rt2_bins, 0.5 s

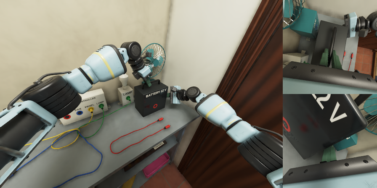R 785 -72 919, 52 73 -43, 64 0 77, 0. L 708 31 1044, 29 -37 -88, -79 -61 0, 12. Base. Camera 217 9 1292, 83 10 -55, 12 -99 0

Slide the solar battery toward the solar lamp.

0 126 130 128 128 128 128 255 127 129 131 129 128 128 255 128 128 128
